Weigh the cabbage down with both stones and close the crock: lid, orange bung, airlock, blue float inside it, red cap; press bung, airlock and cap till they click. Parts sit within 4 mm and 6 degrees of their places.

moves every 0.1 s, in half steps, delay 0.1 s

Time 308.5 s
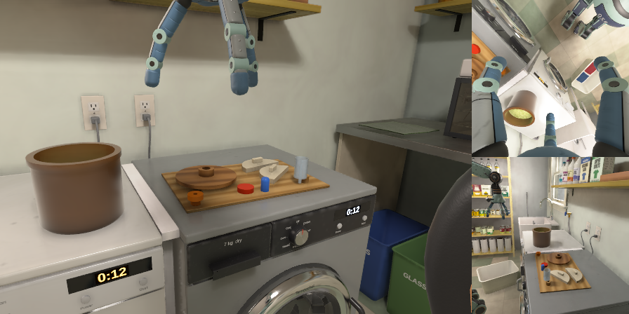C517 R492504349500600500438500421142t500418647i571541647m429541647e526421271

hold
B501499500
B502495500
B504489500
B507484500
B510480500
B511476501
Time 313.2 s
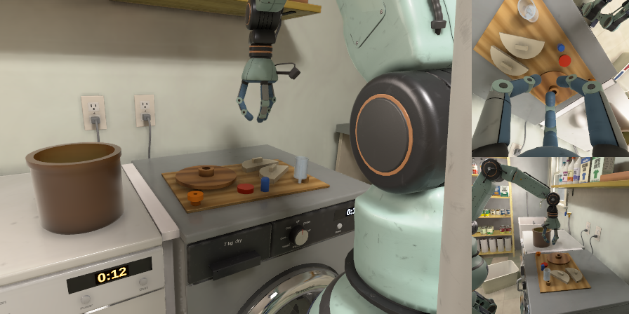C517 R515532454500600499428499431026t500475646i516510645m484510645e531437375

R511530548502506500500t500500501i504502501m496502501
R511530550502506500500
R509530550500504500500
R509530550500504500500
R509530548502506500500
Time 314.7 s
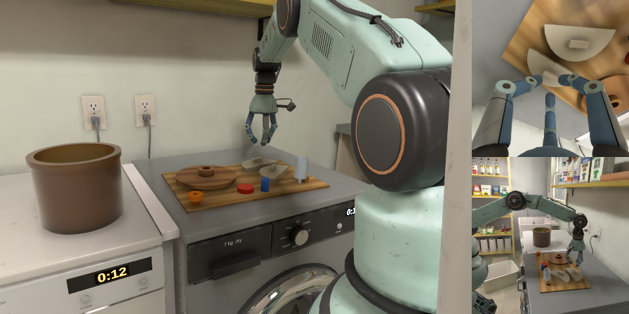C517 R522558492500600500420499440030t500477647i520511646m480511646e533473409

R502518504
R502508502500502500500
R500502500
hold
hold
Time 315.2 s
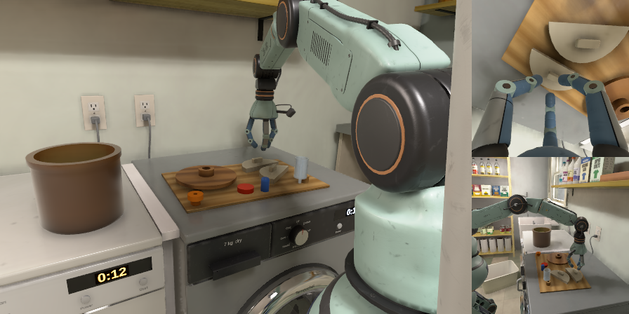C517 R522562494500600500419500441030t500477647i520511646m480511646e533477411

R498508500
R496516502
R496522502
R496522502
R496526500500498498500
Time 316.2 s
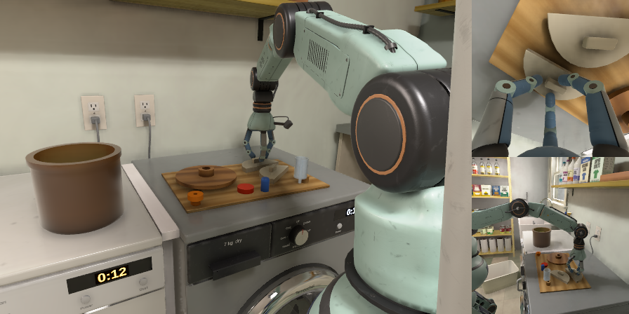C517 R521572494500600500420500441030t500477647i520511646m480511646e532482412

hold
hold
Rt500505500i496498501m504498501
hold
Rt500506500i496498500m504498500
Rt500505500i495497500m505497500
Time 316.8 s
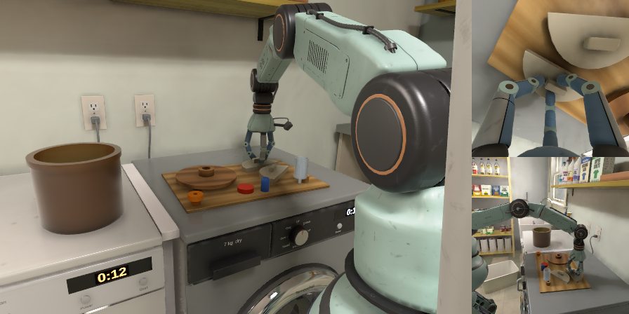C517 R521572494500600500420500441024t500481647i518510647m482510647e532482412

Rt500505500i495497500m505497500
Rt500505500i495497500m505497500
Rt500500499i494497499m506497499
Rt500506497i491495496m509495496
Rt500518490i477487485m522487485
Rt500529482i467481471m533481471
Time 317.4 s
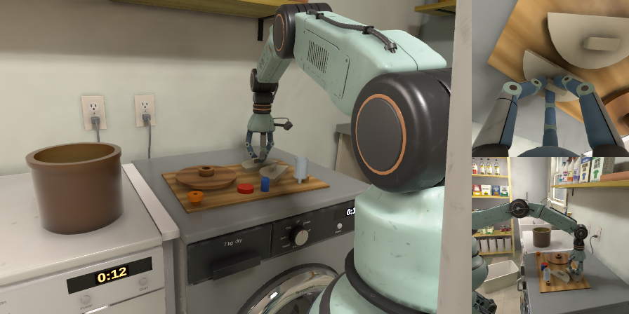C517 R521572494500600500420500441013t500485647i513507647m487507647e532482412

R500492500t500530480i464480467m536480467
R500476500500504500500
R494454494500512500500t500527481
R486436486500524500500
R475430475500534500500t500523484m536483468
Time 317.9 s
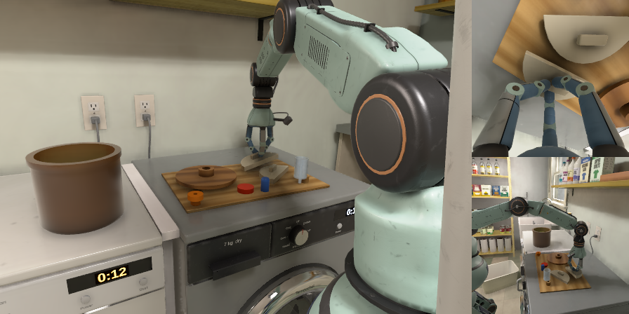C517 R520566493500600500416500446006t500492644i512505646m488505646e532480411

R465438465500538500500
R459450459500538500500
R455456457500538500500
R453464457500536500500t500522485i464483468
R455470457500536500500
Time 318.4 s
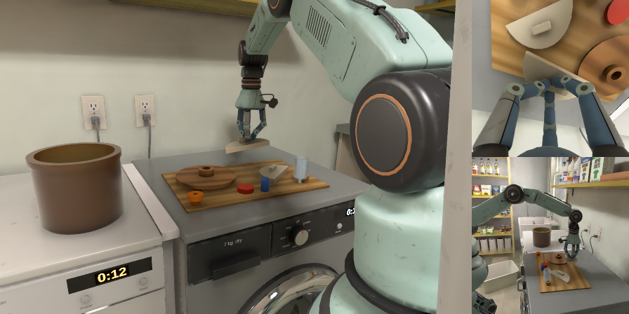C517 R510552483500600501402501479006t500492644i512505646m489505646e528465403

R455474457498538502500
R455476457498538502500
R455478457500538500500
R455480457500538500500i463483467m537484467
R455480457500538500500
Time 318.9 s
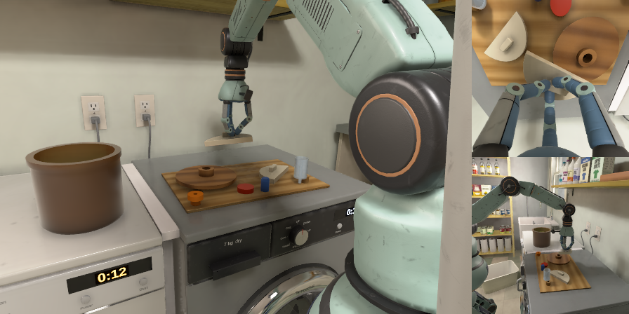C517 R498545471500600501401500514006t500492644i512505646m488505646e523455394

R455482457500538500500
R455484457498538502500
R457486459498538502500
R457486459500538500500t500521486
R457486459500536500500
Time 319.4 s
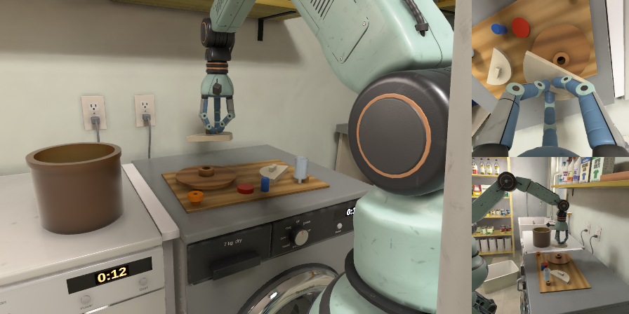C517 R486542460500600500412500548006t500492644i512505646m489505646e518449386

R457484459500538502500
R457484459500538502500i462484466m538484466
R457486459500538500500
R459486459500538500500
R459486459498538500500t500520487i462483465
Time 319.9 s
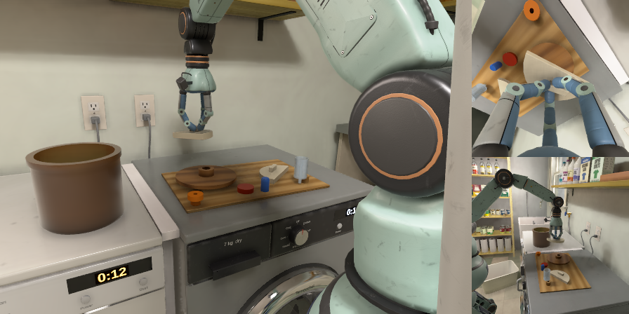C517 R474538448500600501435500576006t500492644i511506646m488505646e515445379

R457484459498536502500
R457484461500536502500
R459486461500538500500
R457486459500538500500t500519488m539485465
R457486459500538500500
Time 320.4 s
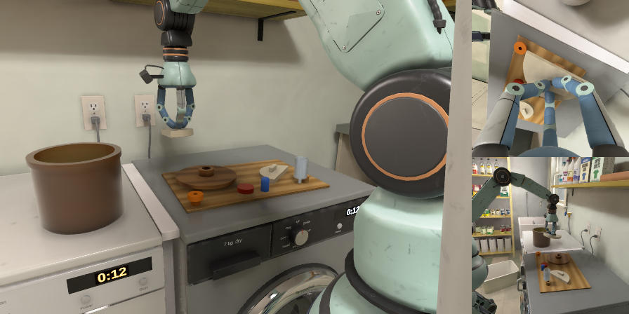C517 R462534437500600500465500594006t500492644i511506646m488505646e511442373

R457484459500538500500
R457484457500538502500
R457484457500538502500i461484464m539485464
R455484457500538500500
R455486457500538500500
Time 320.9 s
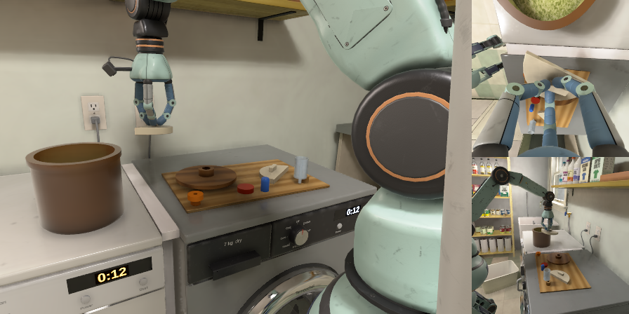C517 R450531426500600500501500600006t500492644i512506646m489505646e508440367

R453486457500538500500t500518489m539485466
R453484457500538500500
R453484455500538502500
R453484455500536502500
R451484453500538500500
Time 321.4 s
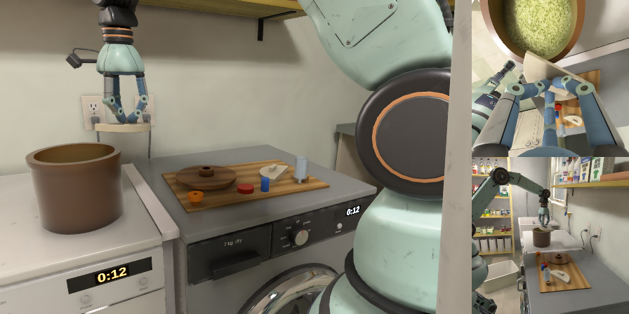C517 R437527414499600500536500593006t500492644i512505646m489505646e504440362

R449488451500538500500t500517490m539486465
R445490448500538500500
R447500449500538500500
R449514451500536502500
R459524461500530502500
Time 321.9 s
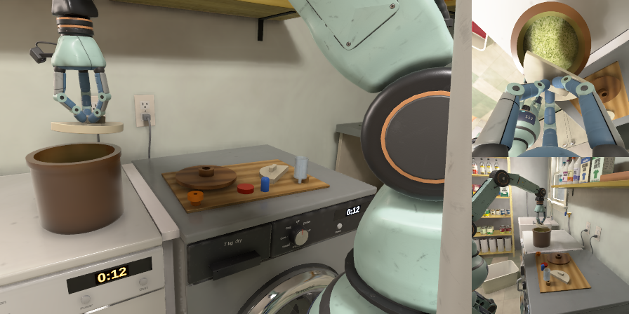C517 R423526400500600500566500575006t500491644i512505646m489505646e497443358

R477530477500522500500
R490524490500514500500
R498510498
hold
hold
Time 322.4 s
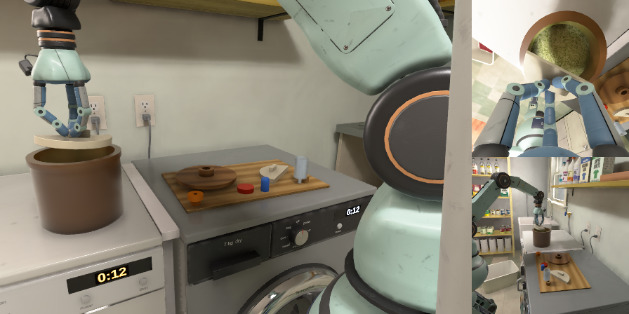C517 R418531395500600500577500564006t500491644i512505646m489505646e493445357

Rt500516491i460485464
hold
hold
hold
hold
R500504498504500498500
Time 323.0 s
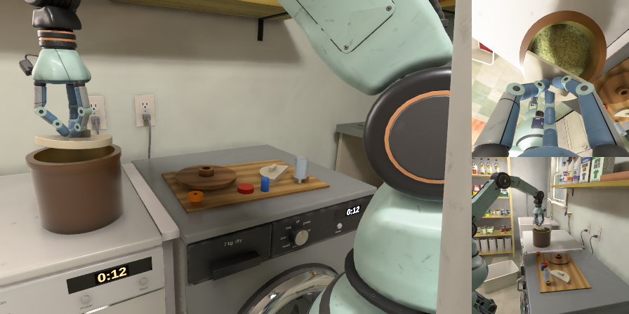C517 R419531395499600500577500564007t500491645i511506646m489505646e493445357

R500512496506500494500
R498516494508500492500
R496516494510500492500t500515492m540487465
R498520494508500494500
R500524496
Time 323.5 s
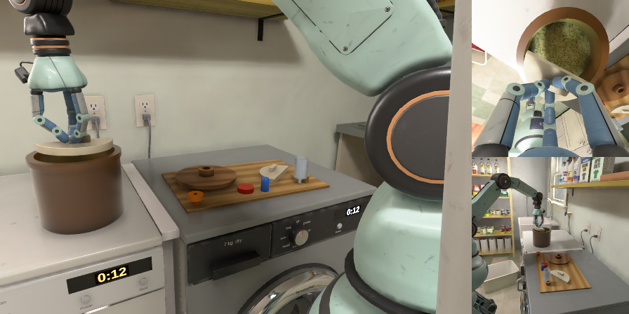C517 R418535395504600506576493564007t500491645i512506646m489505646e491447356

R500534498502500498500
R500542500
R500540500
R500534500t500514491i460486464m540487465
R500524500
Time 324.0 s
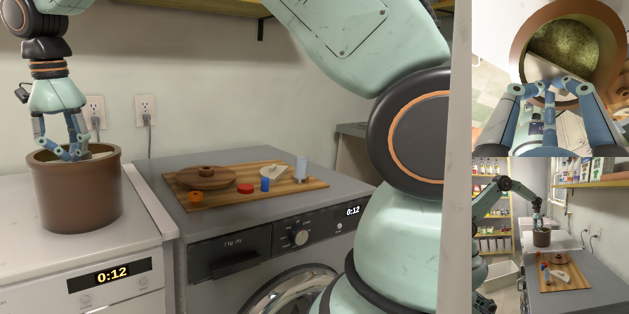C517 R418544394506599508576490564007t500491645i512506646m489505646e488450356

R502514500
R500506500
hold
Rt500513493m540488465
hold
Rt500510495i468486474m533487474
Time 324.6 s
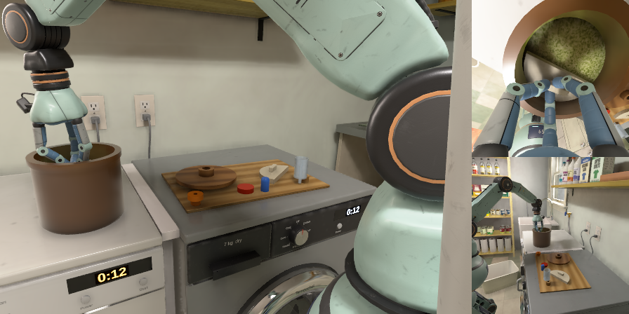C517 R418548394506599508576490564007t500491645i512506646m489506646e487451357

R500502500t500503499i487496494m513496494
Rt500499500i501501500m499500500
Rt500497500i502502500m497502500
Rt500496500i503502500m496502500
Rt500496500
Ri502502500
Ri501501500m500501500
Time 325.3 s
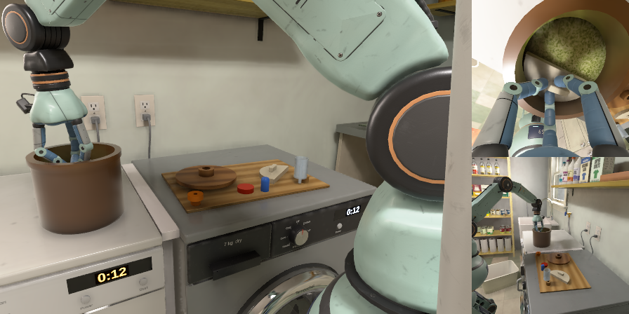C517 R418549394506599508576490564015t500487645i515507646m485507646e487451357

R500496500
R500480500
R502458500t500498500
R504428502500498502500t500497501i500501500m499501500
R510410506498496500500t500492501i504503500m495503500
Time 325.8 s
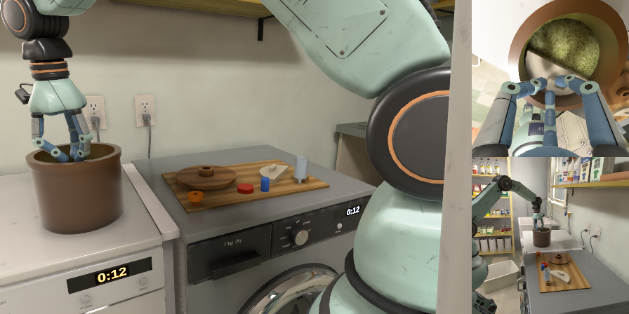C517 R418542394506599508576490564018t500485645i516508646m485508646e488449356

R525404519498496500500t500493501
R543410531498494500500
R565432544498492500500
R581456554498492500500t500499500
R588482560498492500500i500501500
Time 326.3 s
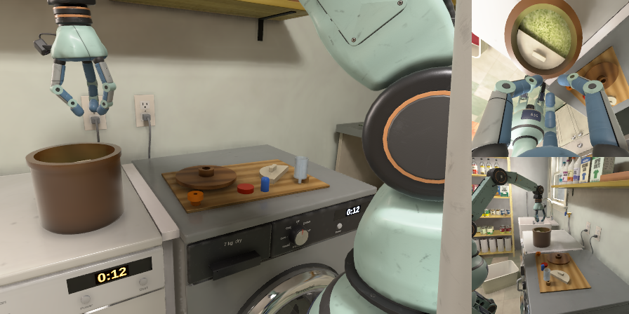C517 R430520402504600507572492569030t500477646i520511647m480511646e499440355

R592500563498492500500
R592514563498492500500
R588522562498492498500
R588528562498490498500
R586532560498490500500
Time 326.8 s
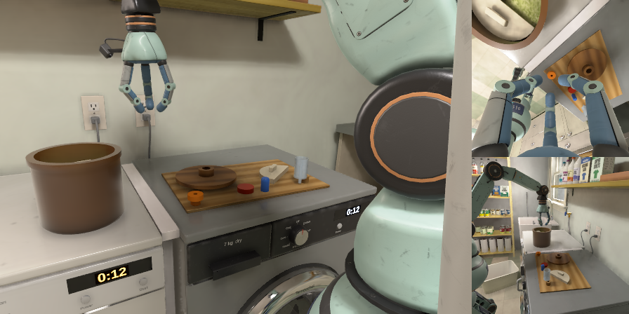C517 R455522419504600505567494574030t500477646i520512647m480511646e512434358

R586536558500492500500
R584540556500492500500
R584542558498490500500
R582544558498490500500
R582544558498492500500
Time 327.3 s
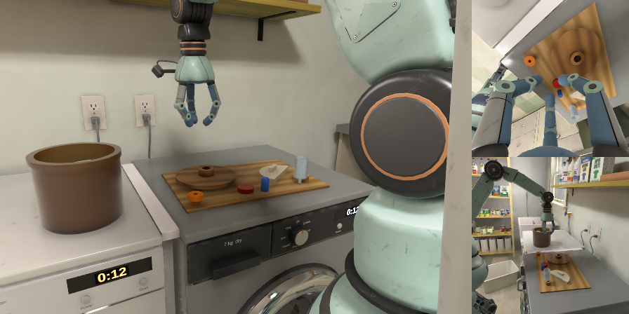C517 R478533435502600503560496580030t500477646i520512647m480511646e518435365

R584544556500492500500
R584544556500492500500
R584544558500492500500
R584544558498490500500
R584544558498490500500
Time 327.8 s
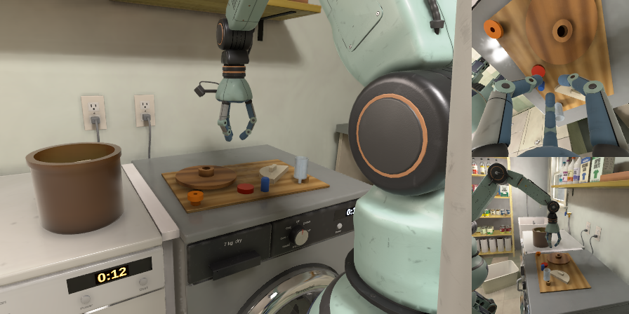C517 R501545451501600502553498585030t500477646i520512647m480511646e524439376

R584544558500492502500
R582544556500494502500
R579546554500494500500
R571550550500494500500
R549548533500494500500
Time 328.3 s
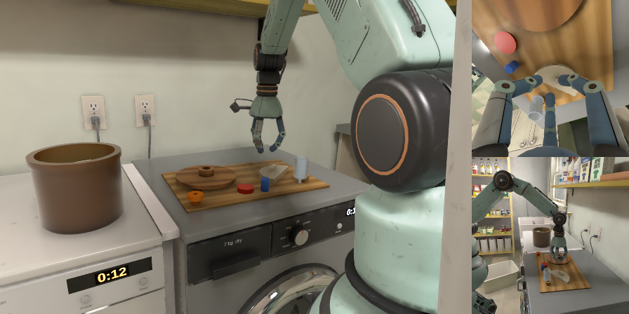C517 R523557466500600500547500588030t500477646i520512647m480511646e531449391

R527540519
R510522506
hold
hold
hold
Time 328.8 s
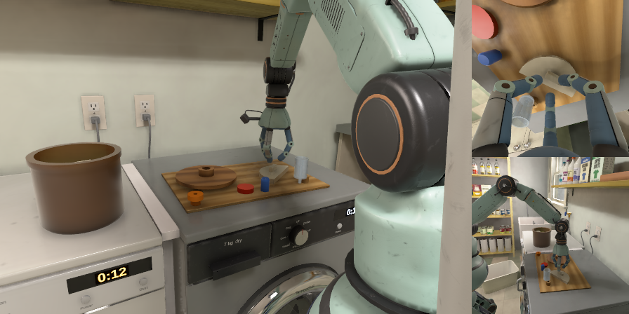C517 R529564470500600500545500589030t500477646i520512647m480511646e534455397

R500508500
R500516500
R500526500
R500532500
R500528500
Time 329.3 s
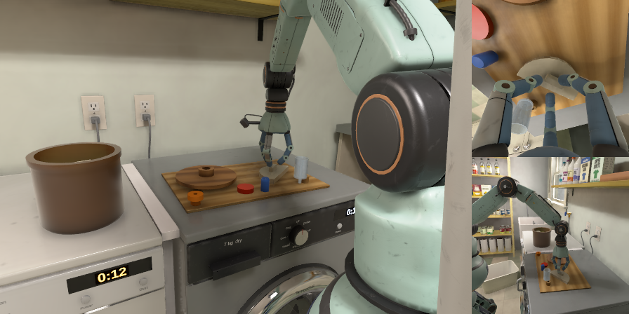C517 R529568470500600500545500589030t500477646i520512647m480511646e534456398

R500520500
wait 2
R500500500
hold
Rt500504500i496497500m504498500
hold
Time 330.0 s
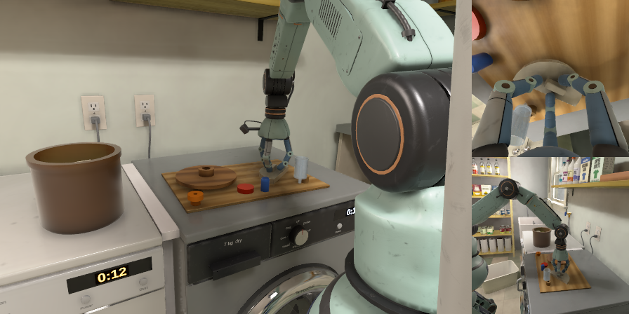C517 R529572470500600500545500589030t500477646i520512647m480511646e534458400

Rt500504500i496497500m504498500
Rt500504500i496497500m504498500
Rt500504500i496498500m504498500
Rt500504500i495498500m504498500
Rt500504500i495498500m504498500
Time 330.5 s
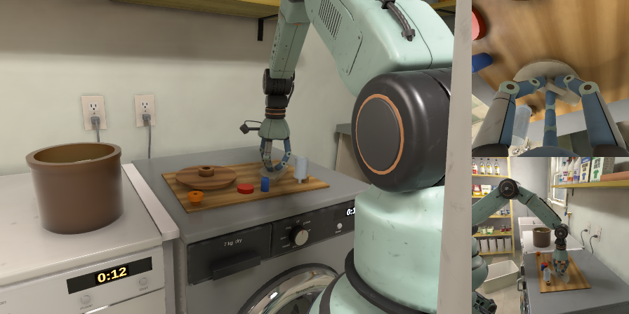C517 R529572470500600500545500589018t500483646i515508647m485509647e534458400

Rt500501500i498499499m501500500
Rt500511494i485491490m515491491
Rt500522487i472484478m528484479
R500498500t500529480i465480468m535480468
R498484500
R498466498t500522486i471484477m529484477
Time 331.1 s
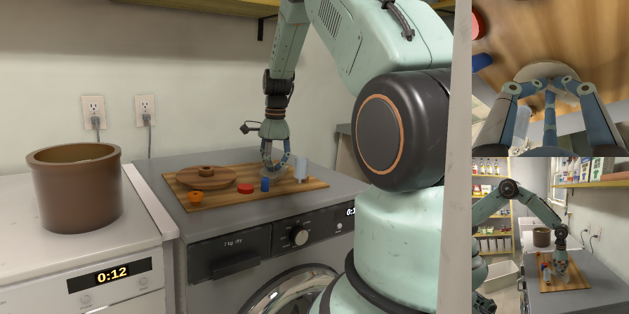C517 R529572470500600500545500589010t500487645i512506646m488506645e534458400

R490444494500502500500t500517490i475486481m525486482
R480426489500506500500t500518489i473485479m527485480
R459418479500506500500t500521487i470483476m530484476
R441420468500506500500t500524484i467482471m533482472
R427430462500508500500t500525483i466481470m534482470
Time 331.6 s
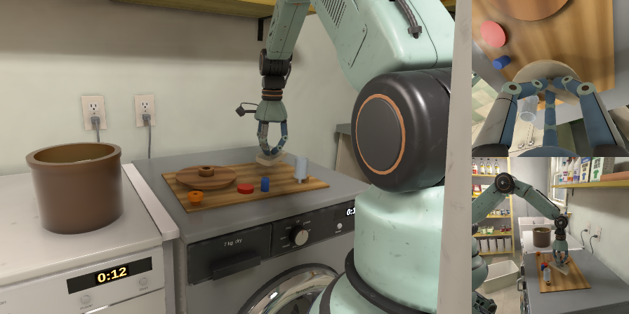C517 R524557468500600500548500588010t500487645i512506646m488506645e532450393

R419440458500508500500
R415452456498508500500
R411458456500508500500
R409464454500510500500
R407468451500510500500
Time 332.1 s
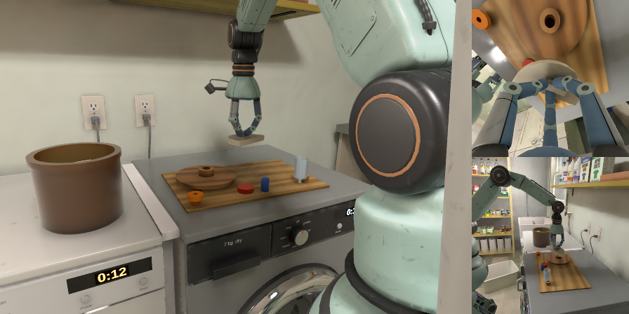C517 R502542456500600501554499584010t500488644i512506646m488507645e525442381

R407472451500508500500
R407474451500508500500
R407476451500510502500
R405478449498510502500
R405480449498508500500
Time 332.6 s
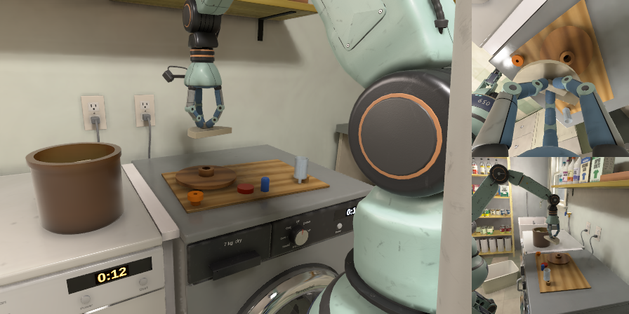C517 R476534443500600501562499579010t500488644i512506646m488507645e517439372

R405482451500508500500
R405482451500510502500
R405480451500510502500
R405478451500508500500
R405480451500508500500
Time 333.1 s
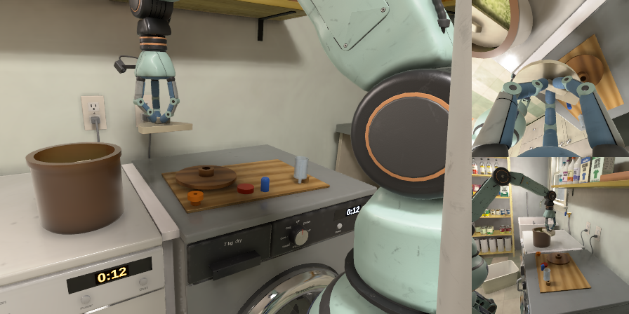C517 R450529429500600500568500573010t500488644i512506646m488507645e507442368

R405482449500508502500t500524484i465482469
R405482449500508502500
R405486451500508500500
R407494451500508500500
R417508456500506502500
